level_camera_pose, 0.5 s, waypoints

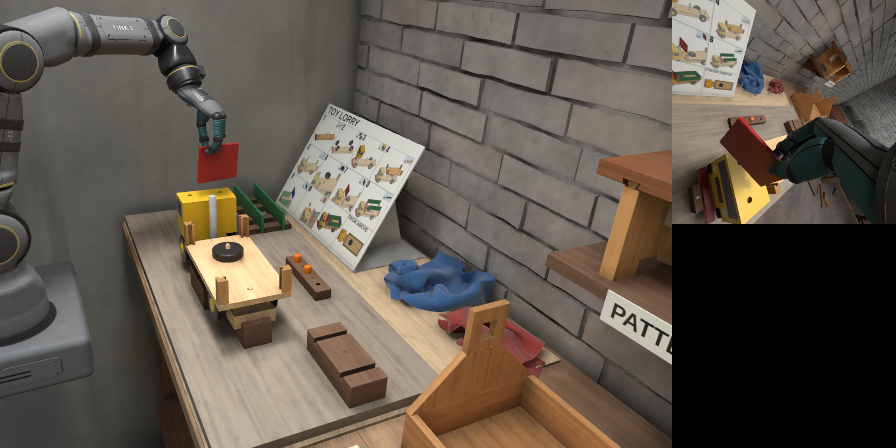R -224 314 1028, -5 100 -4, 83 1 -56, 1, tips 13 32 105, 20 47 106, 5 46 106. Camera 576, 2 41 91, 100 -6 0
R444578507495600496583501444001t500500500i500500500m500500500

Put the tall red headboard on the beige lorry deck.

R445579488491600496556501417000t501512496i499494498m500494497
